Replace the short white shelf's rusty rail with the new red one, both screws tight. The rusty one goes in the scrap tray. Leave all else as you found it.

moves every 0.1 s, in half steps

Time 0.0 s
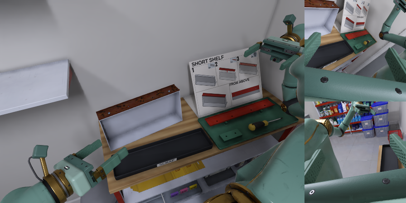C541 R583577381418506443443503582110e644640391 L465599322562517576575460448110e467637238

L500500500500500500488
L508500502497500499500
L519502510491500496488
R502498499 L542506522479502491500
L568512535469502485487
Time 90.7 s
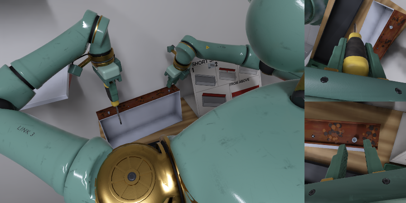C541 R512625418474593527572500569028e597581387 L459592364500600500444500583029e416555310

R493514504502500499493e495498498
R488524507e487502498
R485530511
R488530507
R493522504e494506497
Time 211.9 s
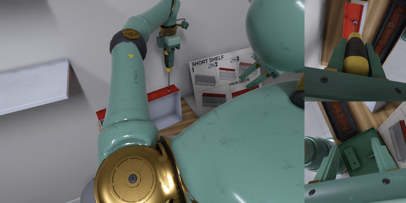C541 R582611395433574496494500600054e673569349 L509597422500600499537499407029e481547356

L497498499500382500500
L497500499500382500500
L497500499498382501500
L497498499498382501500
L499498498498382501500
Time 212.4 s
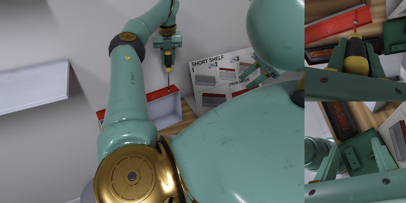C541 R582611395433574496494500600054e673569349 L508597422500600500600500491029e480549356

L498498497499382503500
L498498497499382503500
L498498497498382501500
L498500497498382501500
L498500497498382501500
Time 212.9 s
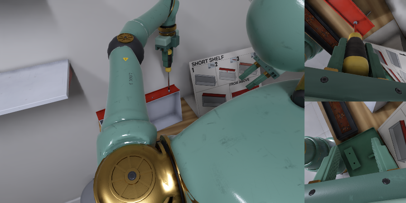C541 R582611395433574496494500600054e673569349 L508597422500600500544501590029e479550356

L501498497498382501500
L501498497500382500500
L502498495498382501500
Re500500500 L500498496498390501500e497514502
L501500497498430501500
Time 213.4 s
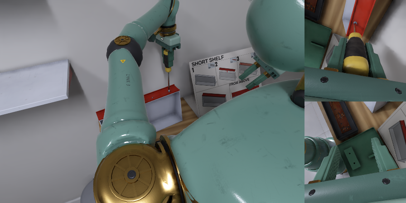C541 R582611395433574496494500600054e673569349 L508597421500600499450500586029e478552357

L502500499500474500500
hold
L499498498
L499500498
L499506498
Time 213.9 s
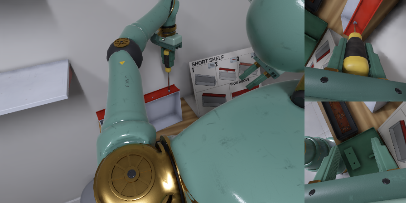C541 R582611395433574496494500600054e673569349 L508597421500600500433500574029e478553357

L499514498500508500500
L500510500500548500500
L497504499500592500500
L498504501502614499500
L498504501502618499500
